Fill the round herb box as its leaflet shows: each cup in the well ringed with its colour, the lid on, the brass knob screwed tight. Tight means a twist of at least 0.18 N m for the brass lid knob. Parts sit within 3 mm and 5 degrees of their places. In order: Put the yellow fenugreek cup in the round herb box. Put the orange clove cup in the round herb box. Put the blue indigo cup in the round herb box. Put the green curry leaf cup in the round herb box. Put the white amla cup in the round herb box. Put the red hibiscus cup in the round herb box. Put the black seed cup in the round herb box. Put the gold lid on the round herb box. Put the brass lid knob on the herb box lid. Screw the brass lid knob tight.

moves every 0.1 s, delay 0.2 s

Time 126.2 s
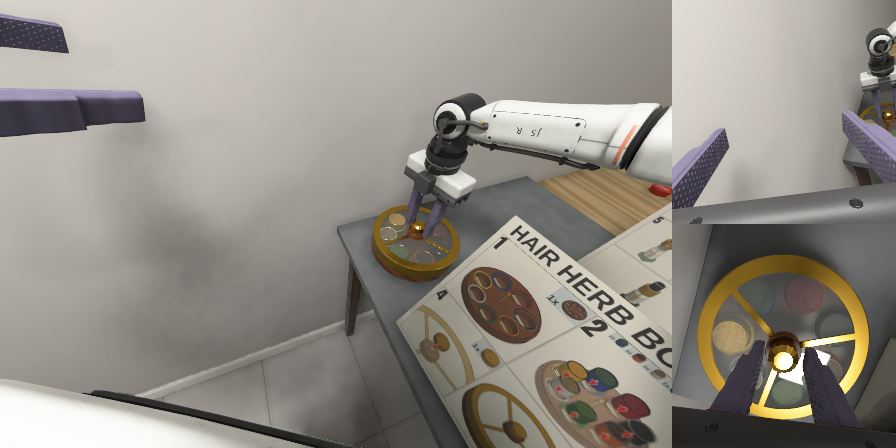C548 R550611349500600499562499422044e589527287 L443519318553529579576525440128e376567268

R500501500500442500500
R500501501500442500500e500501500
R500500500500442500500
R500499500500442501500
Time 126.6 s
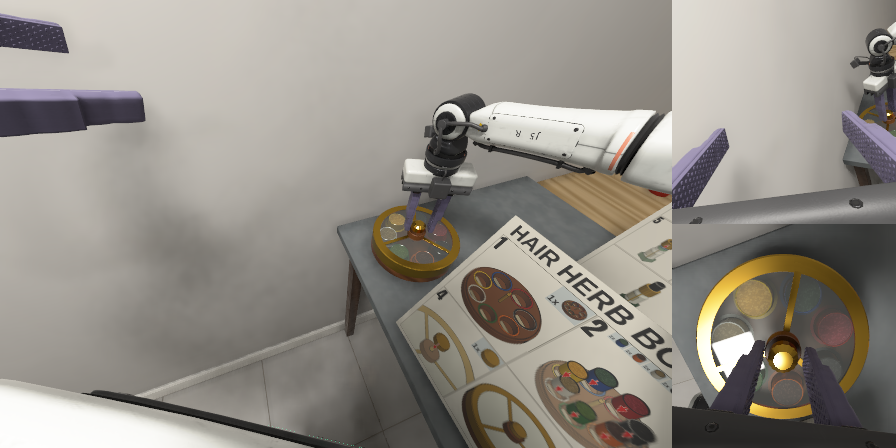C548 R550611349501600500600499498044e590529287 L443519318553529579576525440128e376567268

R500500500499442501500
R500500500499442500500
R500500500500442500500
R500500500500442500500
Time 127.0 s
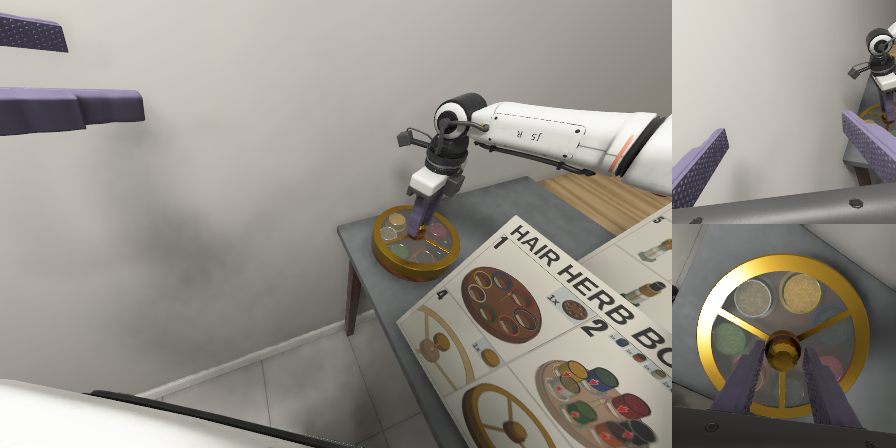C548 R550611349500600500565500576044e590530287 L443518318553529579576525440128e376567268

R501500500500442500500
R500500500499442500500
R500500500499442500500e499500500
R499501500500442500500
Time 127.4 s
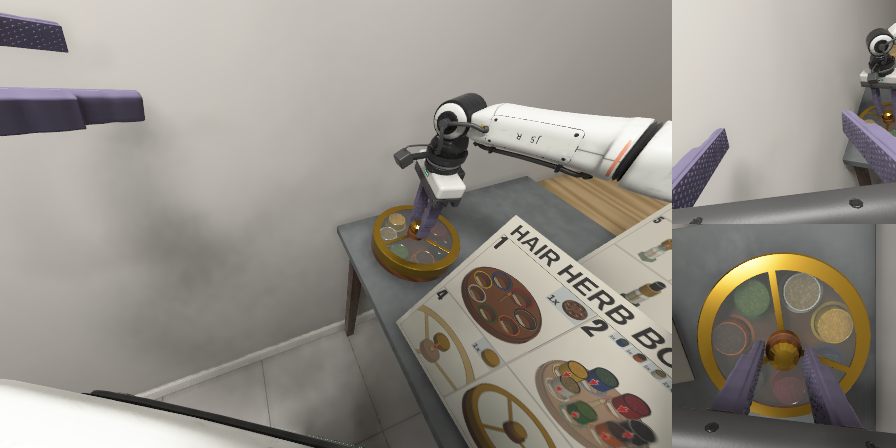C548 R550611349500600500472500596044e591532286 L443518318553529579576525440128e376567268

R500500500500442500500
R500500500500442500500
R500500500500442500500
R500500500499443500500
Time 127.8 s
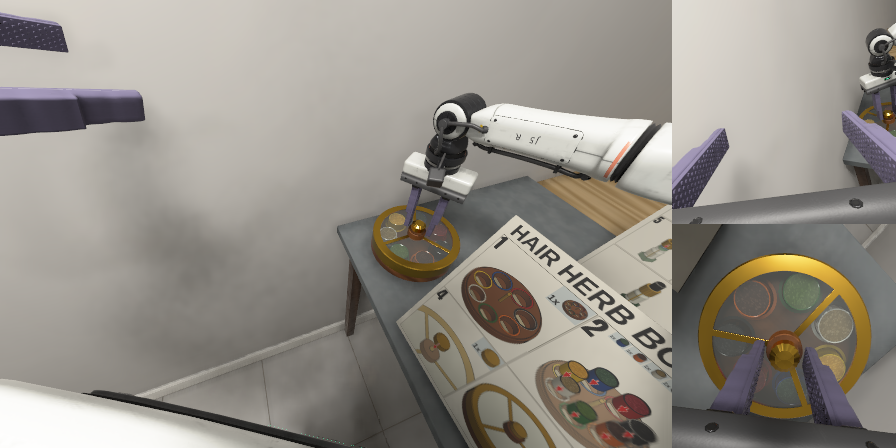C548 R550611349501600500413500550044e591533286 L443518318553529579576525440128e376567268

R500500500499452500500
R500500500500463500500
R500500500500479500500
R500500500500493500500
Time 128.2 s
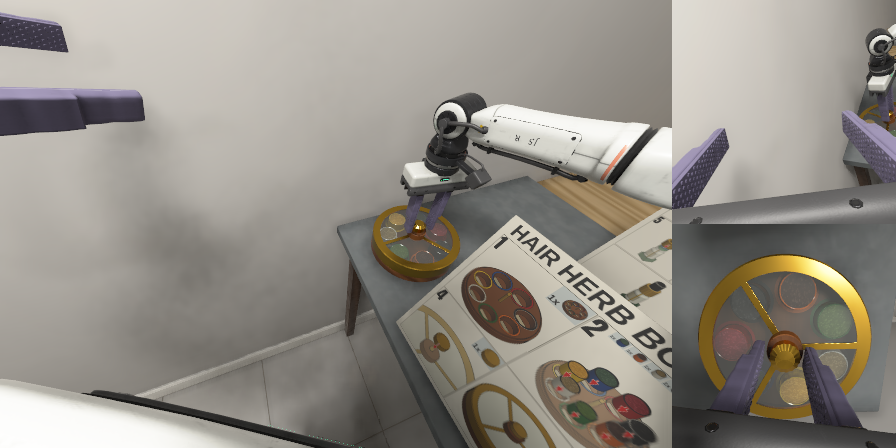C548 R550611349500600500403500475044e591534286 L443518318553529579576525440128e376567268

hold
hold
R500500500500500500493
hold
hold
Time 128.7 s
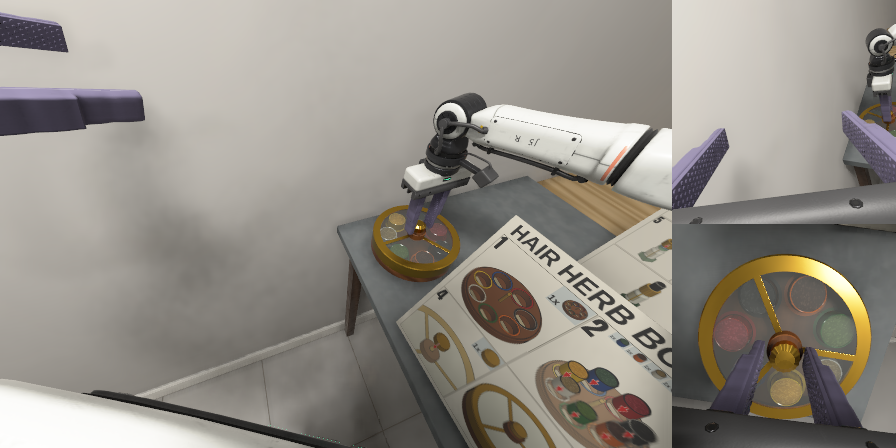C548 R550611349500600500407500463044e591534286 L443518318553529579576525440128e376567268

R500500500500501500493
hold
R501500500500500500493
hold
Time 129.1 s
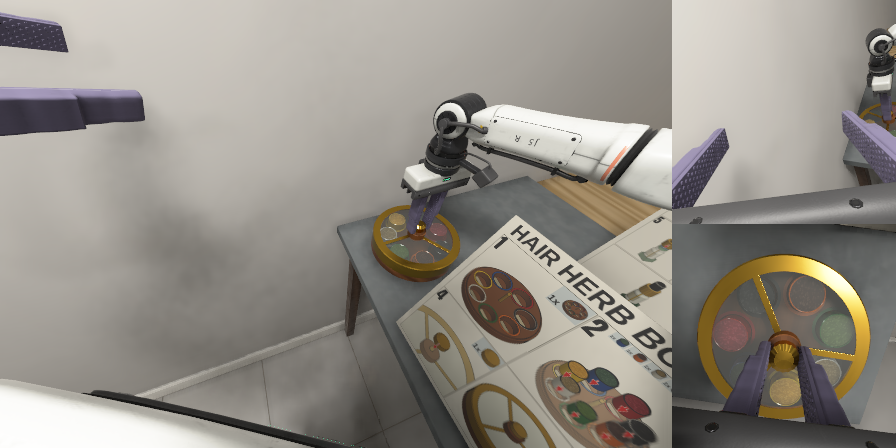C548 R550611349500600500407500464031e591534286 L443518318553529579576525440128e376567268

hold
R501500500500502500504
R501500500500515499500
R501500500500530499500
R501500500500543500500e500496500
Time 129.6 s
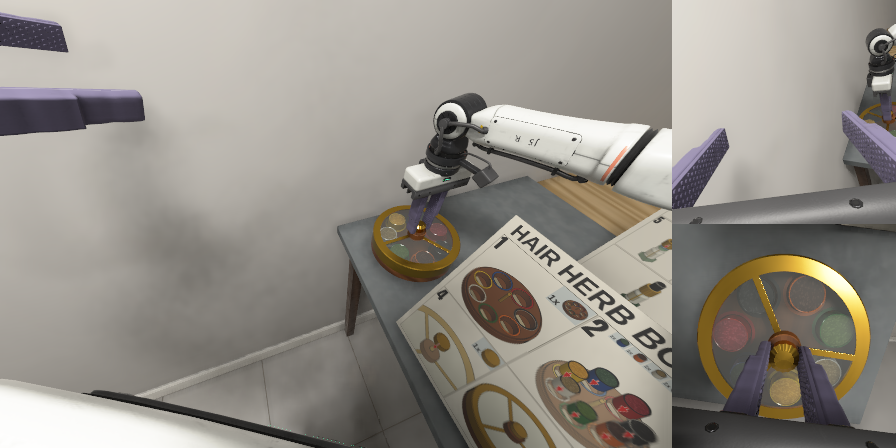C548 R550611349500600500406500467031e591534286 L443518318553529579576525440128e376567268

R501500500501552500500
R501500500501557499500
R501500500500558499500
R501500500500558500500
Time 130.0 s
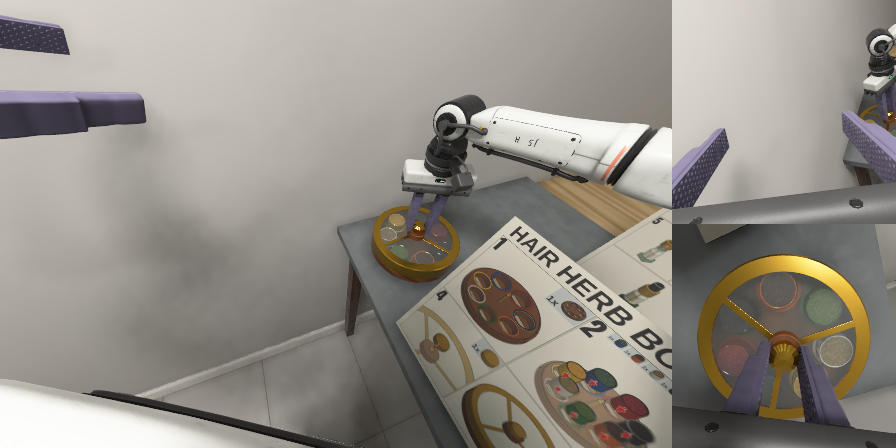C548 R550611349500600500403500524031e591534286 L443519318553529579576525440128e376568268

R501500500500558500500
R501500500500557500500e498494501
R501500500500557500500
R501500500500558499500
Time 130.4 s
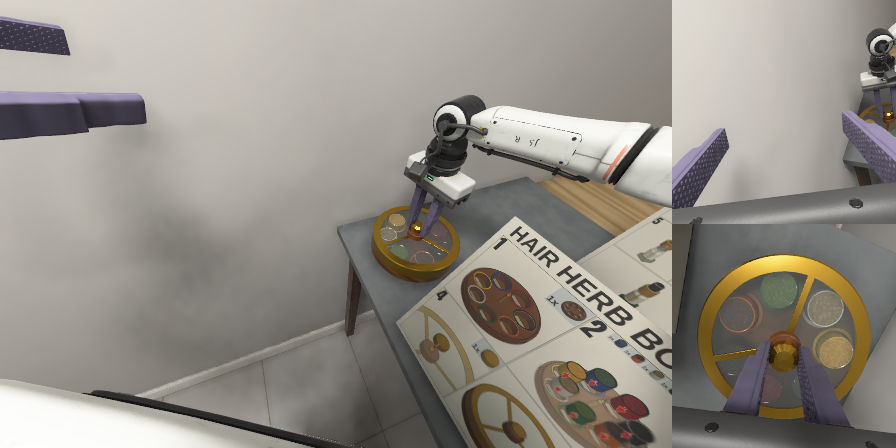C548 R550611349500600500456500590031e591533286 L443519318553529579576525440128e376568268

R501500500500558499500
R501500500500558499500
R501500500500558500500
R501500501501558500500
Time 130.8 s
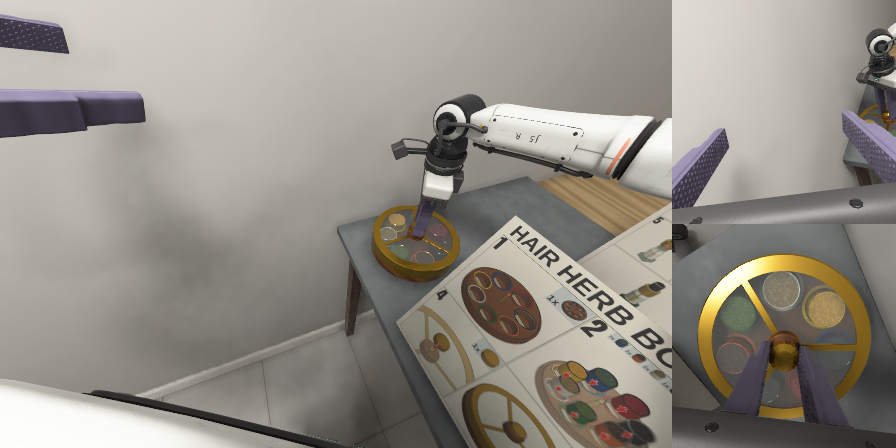C548 R550611349500600500541500591031e590531287 L443519318553529579576525440128e376567268

R501500501501558499500
R501500501500558499500
R501500501500557499500e498493499
R501500501501557499500
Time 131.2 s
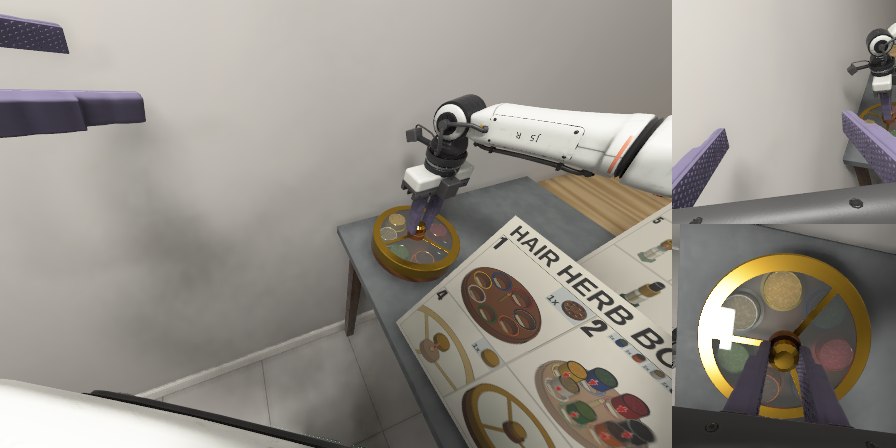C548 R550611349500600500596500527031e590530287 L443519318553529579576525440128e376567268

R501500501501558499500
R501500501500558499500
R501501501500557499500
R501501501500554499500
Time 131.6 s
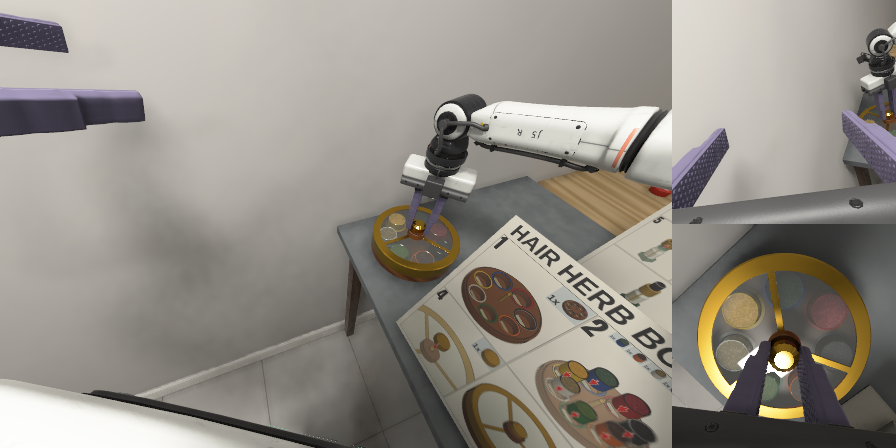C548 R550611349500600500576500435031e589527287 L443518318553529579576525440128e376567268

R501502501500549499500
R501502500500540499500
R502502500500531499500
R501502500500527499500
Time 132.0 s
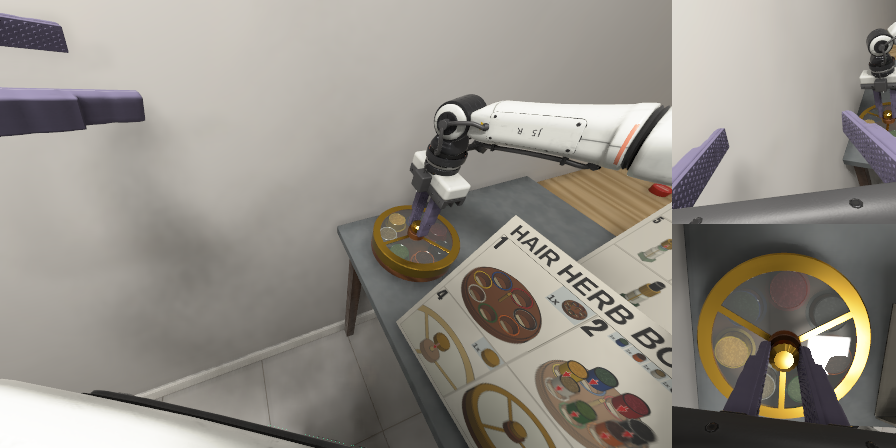C548 R550611349499600500517500401031e589527287 L443518318553529580576525440128e376567268

R501502500500527499500e496495501
R501502500500528500500
R500502500500528500500
R500502501500528500500
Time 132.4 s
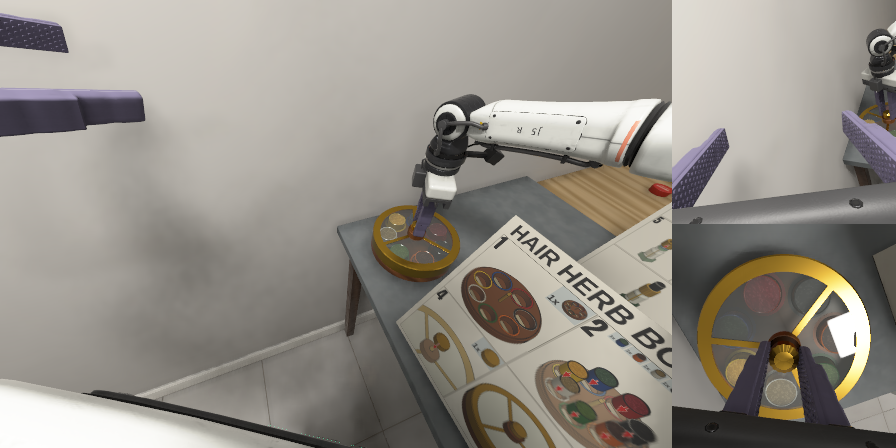C548 R550611349501600500470500405032e588524287 L443518318553529580576525440128e376567268

R500501501500526500504
R500501501500516500500
R500501501500505500504
hold
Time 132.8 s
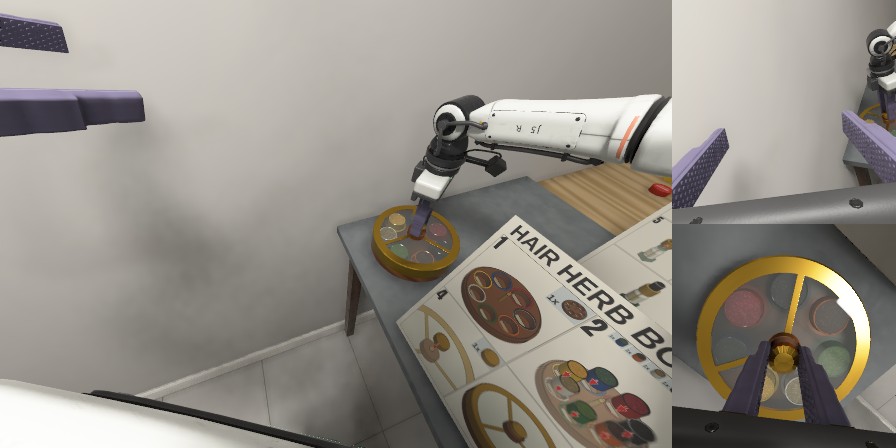C548 R550611349500600500438500421031e588524287 L443518318553529579576525440128e376567268

hold
hold
hold
hold
R500501501500501500529
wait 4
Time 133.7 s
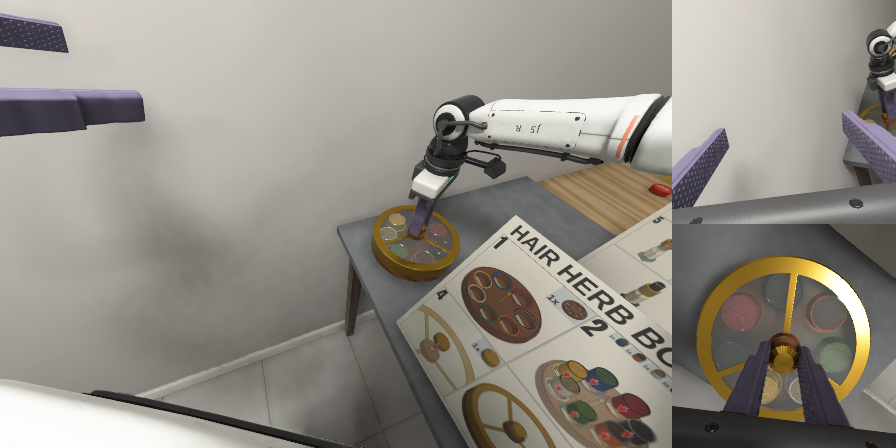C548 R551611349500600500435500424037e587524287 L443518318553529579576525440128e376567268

hold
R499494500500496500500
R499485500500491500500
R499473498500483500500
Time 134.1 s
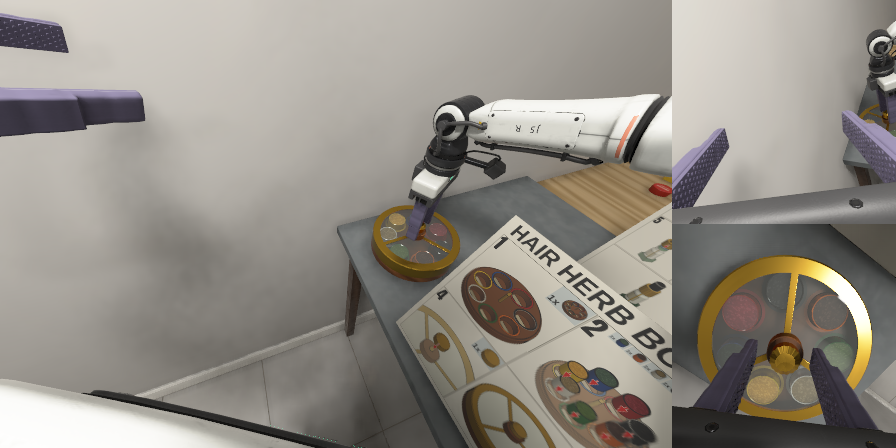C548 R551612349500600499435500424060e587524287 L443518318553529579576525440128e376567268

R497461496500474500500
R491458488500466500500
R483462478500459500500
R479470472500458500500
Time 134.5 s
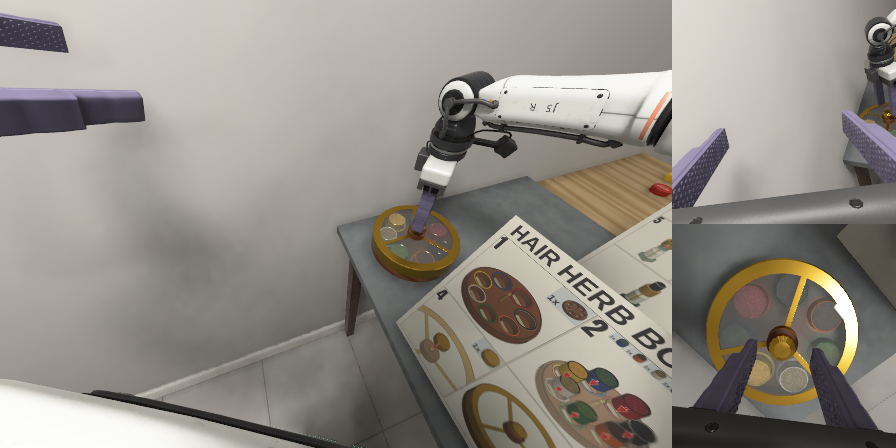C548 R549598347501600500461500408060e589516284 L443518318553529579576525440128e376567268

R480478472500462500500
R483486478499471500500
R489491485499481500500
R494495491499489500500
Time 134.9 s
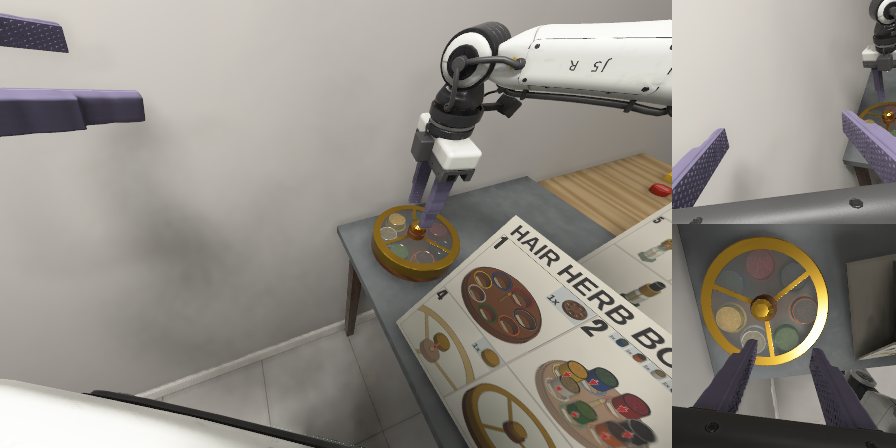C548 R542587337501600501514501401060e592511281 L443518318553529579576525440128e376567268

R497498496
R499500499
hold
R500500500500500500500
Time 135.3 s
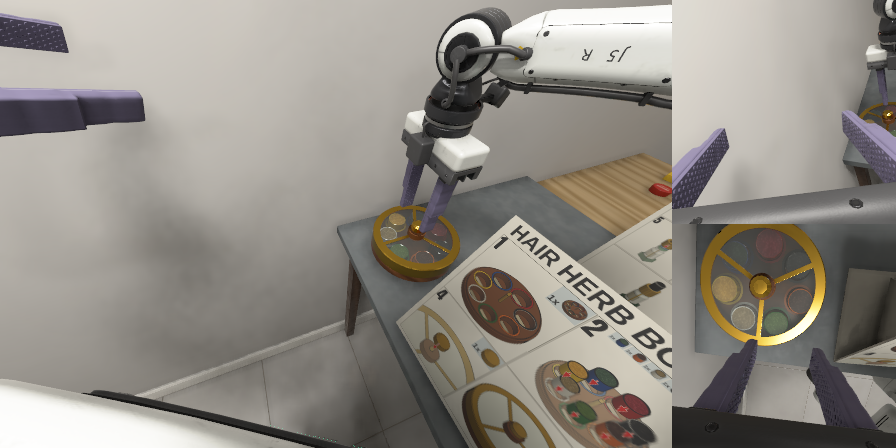C548 R538584333501600501533500406060e592510281 L443518318553529579576525440128e376567268

R500500500
hold
hold
hold
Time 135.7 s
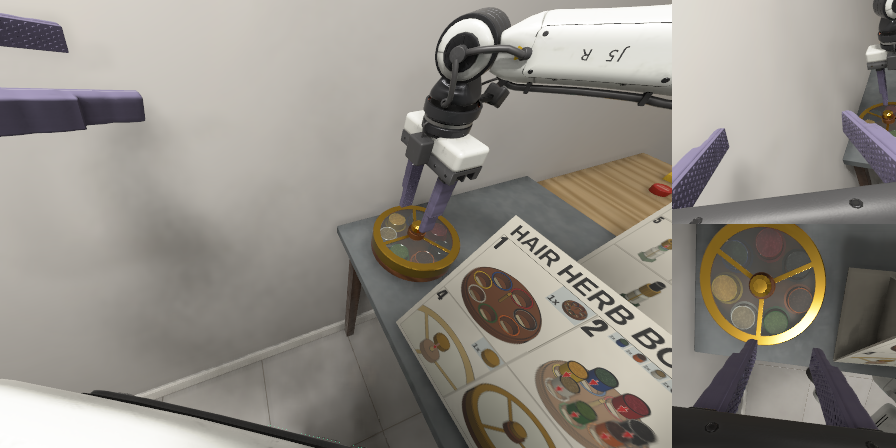C548 R538584333501600501533500406060e592510281 L443518318553529579576525440128e376567268

hold
hold
hold
hold
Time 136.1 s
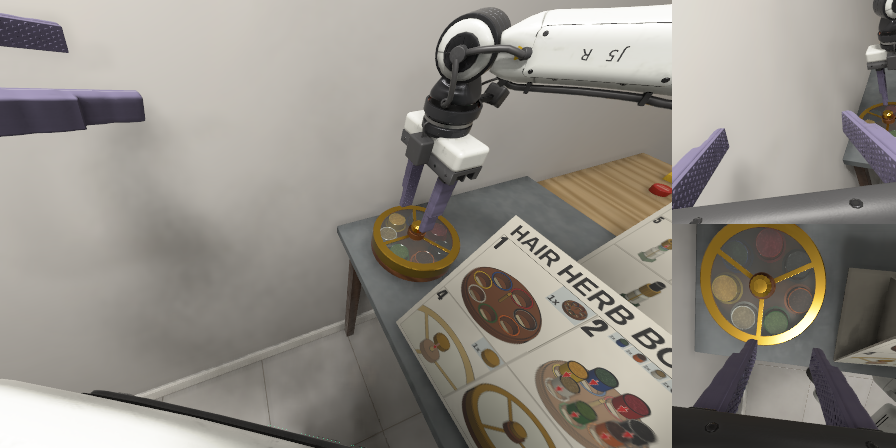C548 R538584333501600501533500406060e592510281 L443518318553529579576525440128e376567268

done
